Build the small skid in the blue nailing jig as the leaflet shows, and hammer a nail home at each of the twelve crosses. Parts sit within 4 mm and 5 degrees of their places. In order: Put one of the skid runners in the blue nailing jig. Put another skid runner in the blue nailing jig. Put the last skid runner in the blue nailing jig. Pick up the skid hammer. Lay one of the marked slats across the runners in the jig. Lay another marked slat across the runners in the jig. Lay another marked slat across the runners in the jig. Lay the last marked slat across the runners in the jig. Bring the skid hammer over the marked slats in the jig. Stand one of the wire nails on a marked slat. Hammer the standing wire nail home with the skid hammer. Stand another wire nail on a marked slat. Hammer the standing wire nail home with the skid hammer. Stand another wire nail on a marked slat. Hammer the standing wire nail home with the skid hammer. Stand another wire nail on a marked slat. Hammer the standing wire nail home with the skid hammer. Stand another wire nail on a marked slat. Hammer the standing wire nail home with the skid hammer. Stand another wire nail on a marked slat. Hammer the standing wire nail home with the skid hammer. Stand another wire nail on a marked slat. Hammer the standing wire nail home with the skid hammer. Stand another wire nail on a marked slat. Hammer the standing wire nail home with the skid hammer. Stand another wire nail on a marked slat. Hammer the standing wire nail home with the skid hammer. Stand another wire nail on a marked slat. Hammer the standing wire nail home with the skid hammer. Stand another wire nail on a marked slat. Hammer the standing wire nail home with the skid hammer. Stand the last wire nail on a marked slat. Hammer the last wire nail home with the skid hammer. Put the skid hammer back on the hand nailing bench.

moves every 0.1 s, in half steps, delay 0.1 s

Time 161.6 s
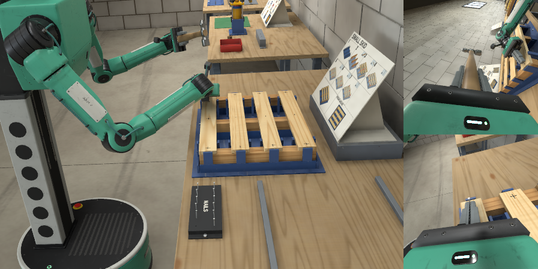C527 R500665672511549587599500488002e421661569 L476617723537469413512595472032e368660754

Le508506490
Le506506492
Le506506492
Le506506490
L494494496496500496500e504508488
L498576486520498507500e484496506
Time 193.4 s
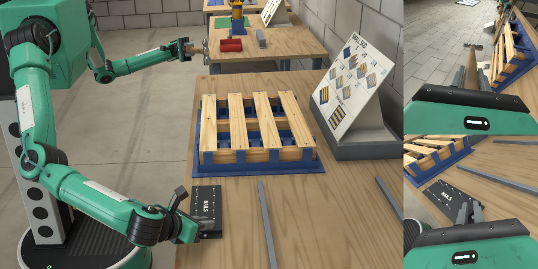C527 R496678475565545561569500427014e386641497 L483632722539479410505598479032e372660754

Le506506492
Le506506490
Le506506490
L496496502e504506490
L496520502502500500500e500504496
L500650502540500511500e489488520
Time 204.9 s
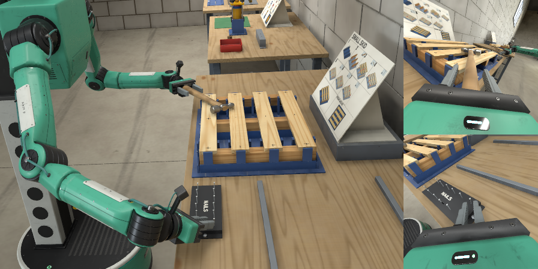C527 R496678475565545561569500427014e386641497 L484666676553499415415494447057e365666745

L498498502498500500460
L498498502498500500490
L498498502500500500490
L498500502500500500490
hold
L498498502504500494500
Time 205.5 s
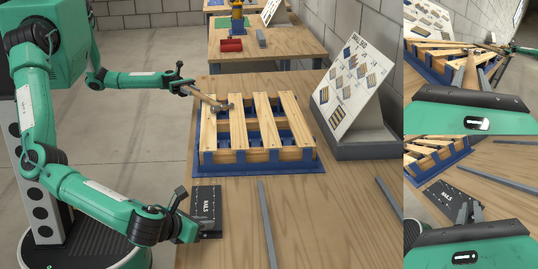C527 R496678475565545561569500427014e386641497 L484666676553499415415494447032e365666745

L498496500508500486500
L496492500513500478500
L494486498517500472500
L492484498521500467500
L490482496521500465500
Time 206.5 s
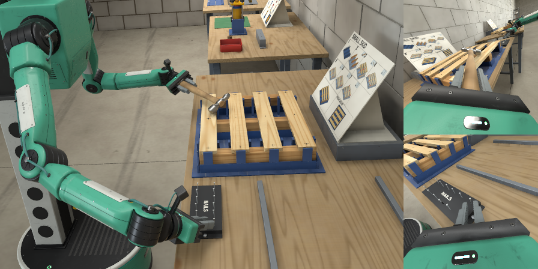C527 R496678475565545561569500427014e386641497 L481660674553499415426550454032e362668741

L488486494521500465500
L486488494519500467500
L484490494519500467500
L484490492519500465500
L484490492519500465500
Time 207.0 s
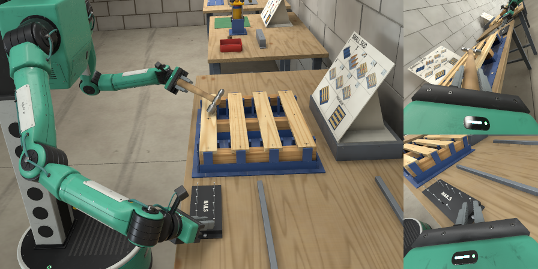C527 R496678475565545561569500427014e386641497 L477657672553499415447578466032e359669739

L486492494519500467500
L484494494519498467500
L484496492519498467500
L484496492517500470500
L486498494517500472500
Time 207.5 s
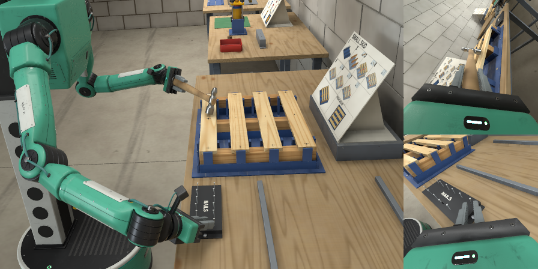C527 R496678475565545561569500427014e386641497 L473656670553499415474595483032e355670735

L486498494517500472500
L486500494517500472500
L488500494515500476500
L490490496510500484500
L494472500
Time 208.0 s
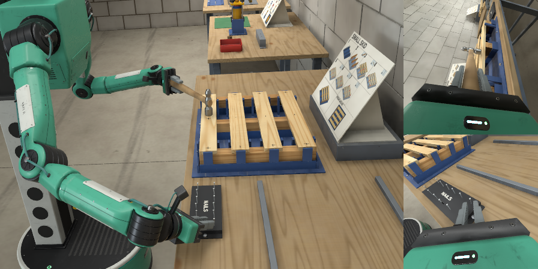C527 R496678475565545561569500427014e386641497 L470656668553499415498600498032e351670732

L496460502
L498454502496500496500
L498464500
L498478500
hold
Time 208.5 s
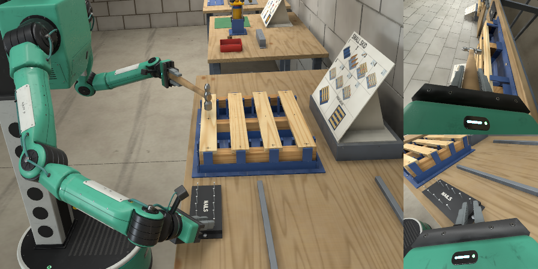C527 R496678475565545561569500427014e386641497 L470648668553502415499600501032e353669737

L498494502492500496500
L498494502492500494500
hold
L498496500494500496500
hold
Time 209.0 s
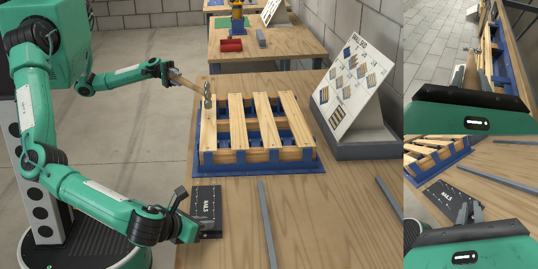C527 R496678475565545561569500427014e386641497 L470648668553500415500600500032e353669736

hold
L498494502
L498494502494500496500
L498492502
L498492502
hold
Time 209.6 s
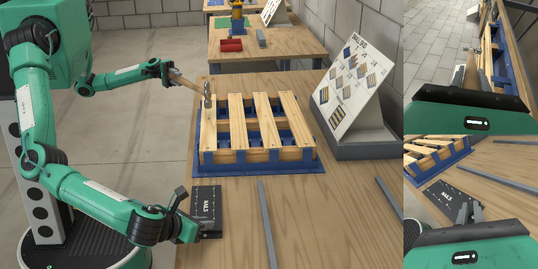C527 R496678475565545561569500427014e386641497 L470648668553499415500600499032e353669735

hold
L498470502
L498444510
L503438538494504494500
L508448568492506494500
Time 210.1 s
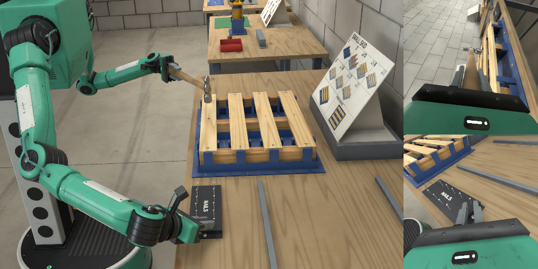C527 R496678475565545561569500427014e386641497 L470641669552499415500600499032e355668738

L512468588492506496500
L515486598492506496500
L515492602494506496500
L515492602494506496500
L515494604494506496500
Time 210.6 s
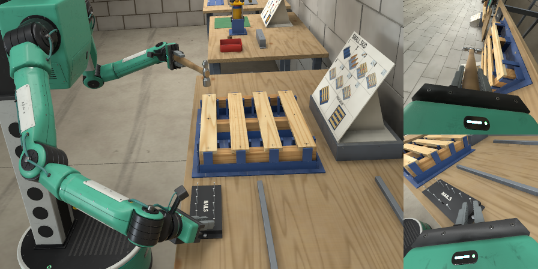C527 R496678475565545561569500427014e386641497 L474635694545497411501600497032e360664748

L515494602492504496500
L515498602492504496500
L513504594494506496500
L510522564
L505534530494500498500
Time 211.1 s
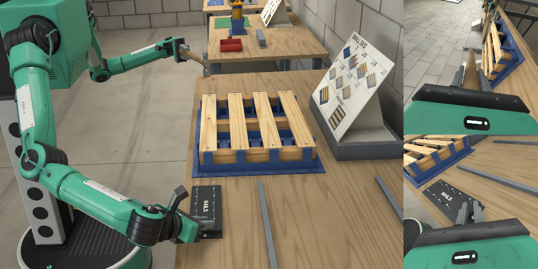C527 R496678475565545561569500427014e386641497 L478636720539494408503600495032e366659756

L500524508
hold
L498498500
hold
hold
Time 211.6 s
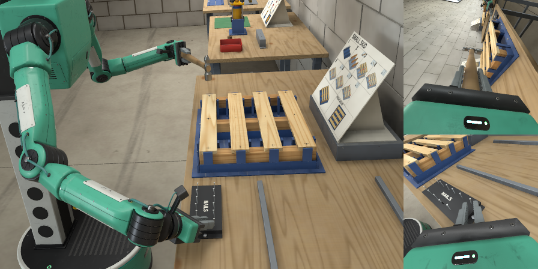C527 R496678475565545561569500427014e386641497 L478641722539494408502600495032e367659755

L498494502494500498500
L496486500490500496500
L496470496482500492500
L494460492476500491500
L494460492476500491500
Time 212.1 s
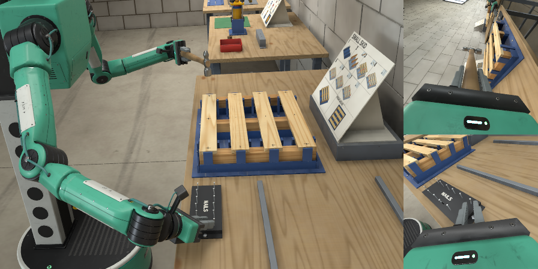C527 R496678475565545561569500427014e386641497 L478637721539487409504599488032e367661754

L500552496506500502500
L510716504557500522500
L504668508545500519500e491476536
L492402500468500487500e502508490
L494374494476500489490e502502498
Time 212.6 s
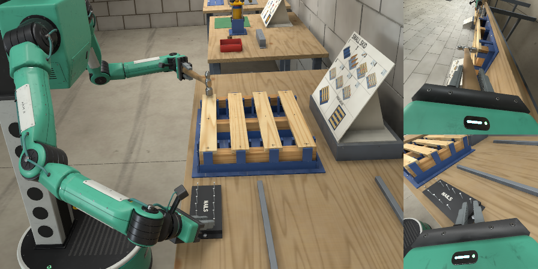C527 R496678476565545561569500427014e386641497 L479657721540497408500600497033e366661753

L500594500538500515490e497478530
L500640506541500519490e495482524
L492406506472500489490e506512484
L492376498468500487490e504512486
L500596502534500513490e499482528
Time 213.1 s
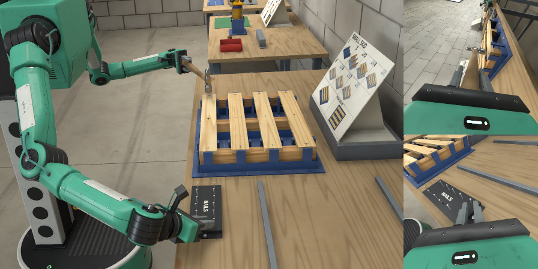C527 R496678476565545561569500427014e386641497 L479644720540488409504599489033e366662752

L500640506540500517490e497482524
L494410504474500491490e506510484
L490294494445500477490e515522466
L488362496468502485490e514512482
L492464500488502494490e506506490
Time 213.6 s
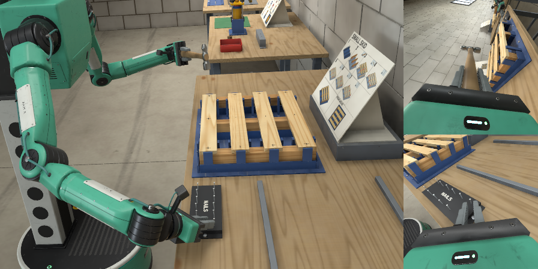C527 R496678475565545561569500427014e386641497 L478634720539479410508598481032e367662751

L498500504496500498490e504504496
L498498504496500498490e504504494
Le504504492
Le504504490
Le504506490
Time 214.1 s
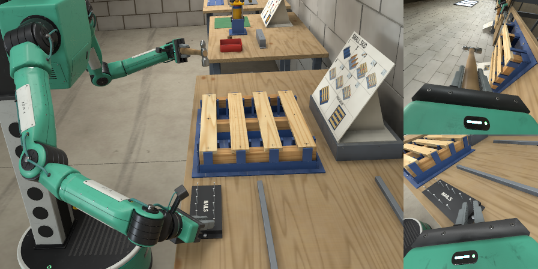C527 R496678475565545561569500427014e386641497 L478633720538479410508598481032e367662751

Le504508490
Le506506490
Le506506490
Le504506492
Le506506492
L504494504494500498500e510504494
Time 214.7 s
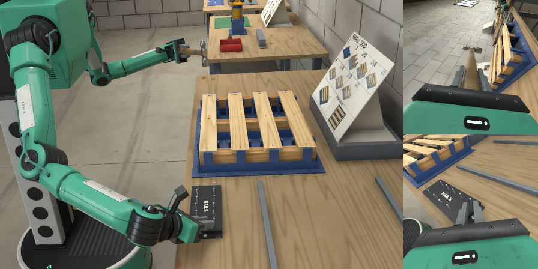C527 R496678475565545561569500427014e386641497 L478633720538479410508598481032e367663751

L508520506500500502500e510500500
L512650506538498517500e497484524
L508742508567498528500e491476536
L498550504512500506500e498496504
L490342496456500483490e509518472
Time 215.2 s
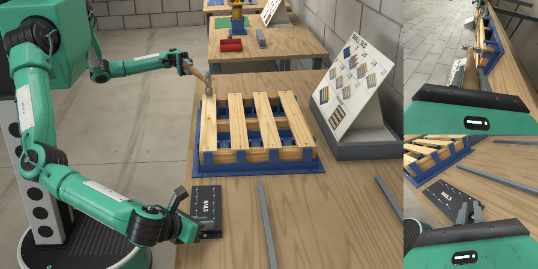C527 R496678475565545561569500427014e386641497 L480660721540505408497600505039e367660755

L496464496500500500490e500494508
L498662504551500519490e495478532
L494550508512500506490e496496508
L490342506456500483490e507518476
L496466502498500500490e500496506
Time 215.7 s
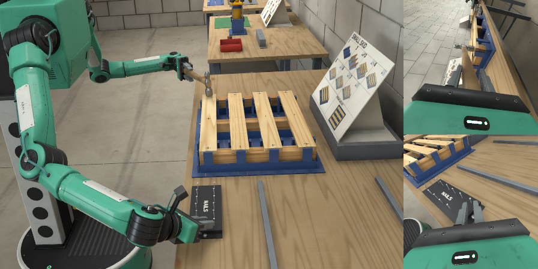C527 R496678475565545561569500427014e386641497 L479657721540499408500600499032e367661754

L498662506551500519490e495478532
L494550508512500506490e496496506
L488316506447500479490e511520470
L488310500453500479490e513516476
L488414500478500489490e510508488
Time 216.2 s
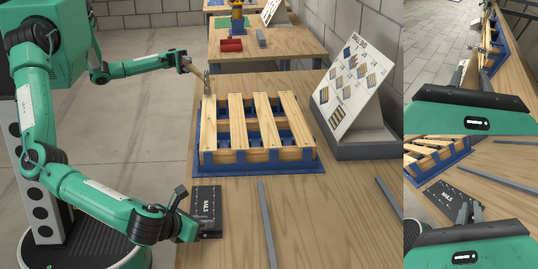C527 R496678476565545561569500427014e386641497 L479643722540487409504599487040e367662752

L494492500494500498490e506504492
L500498504498500500490e506500498
L498498504496500498490e508504494
L498498502494500498490e506506492
L498496500494500498490e506506492
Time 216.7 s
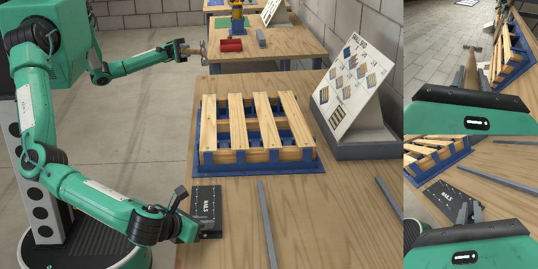C527 R496678475565545561569500427014e386641497 L478633722539479410507598480032e367662752

Le506504492
Le506504492
Le506506490
Le506506490
Le506506490
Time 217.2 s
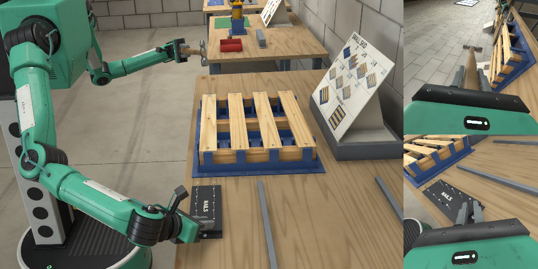C527 R496678475565545561569500427014e386641497 L478633722539479410507598480032e367662752

L498496500e506506490
Le506506490
Le506506492
Le506506492
Le506506492
Le506506492
Le506506492
L502494500e510504492
L508494500e518504492
L514578502518500508500e508494510
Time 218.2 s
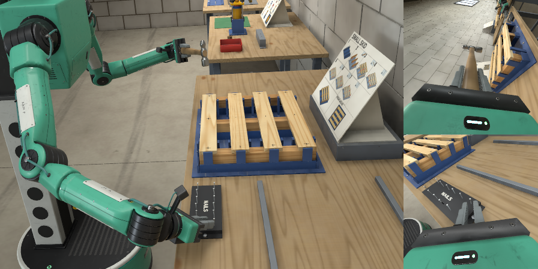C527 R496678475565545561569500427014e386641497 L479633722539479410507598480032e368662752

L512730504563500524500e493478534
L500672508547500519500e491484524
L490400504466500487500e505514478
L492370500474500491490e502504494
L496592504538500513490e495480530
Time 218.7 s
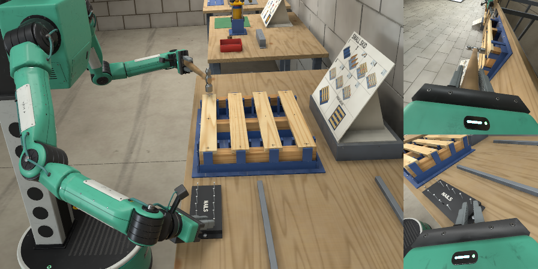C527 R496678476565545561569500427014e386641497 L480645722539487409503599488033e368662752

L496640506540500517490e491484524
L494404504472500489490e506510484
L494374498468500487490e506510484
L496592500534500511490e495484524
L496638502540500517490e493484522
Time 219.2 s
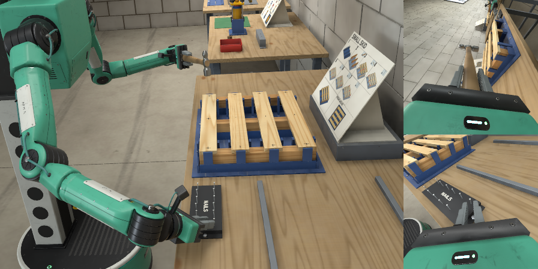C527 R496679475565545561569500427014e386641497 L480647722540492409503600492033e368661753

L494406504472500491490e508510484
L492292498443500480490e517520470
L490360498466502485490e516512484
L492460500488502494490e510506490
L496502502496500498490e504504494
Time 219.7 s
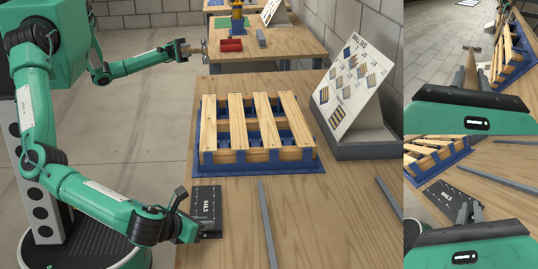C527 R496679475565545561569500427014e386641497 L479633722539478410507597479035e368662751

L498498504496500498490e504502494
L498498502496500498490e506504492
L498494500494500498490e506506492
L498496500494500498490e504508492
Le506506492
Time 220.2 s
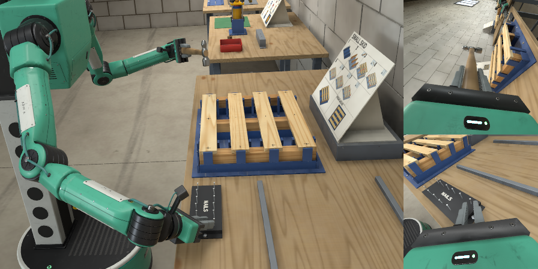C527 R496678475565545561569500427014e386641497 L479634722539479410506598480032e368662752

Le506504490
Le504506490
Le504506490
R502500504 Le504506492
R508502512 L496494500494500496500e506506492
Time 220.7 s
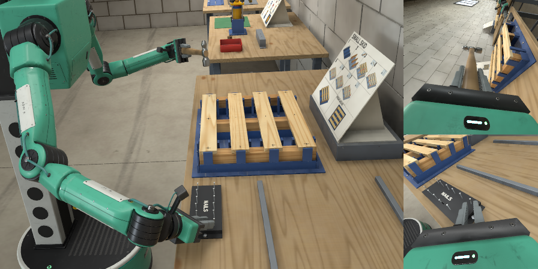C527 R496678475565545561569500427014e386641497 L479634722539479410506598480032e368662752

R512506516 Le506506490
R512506516 L498496502e506506490
R508506512 Le506506492
R502506506 Le504506492
R498504502 Le504504492
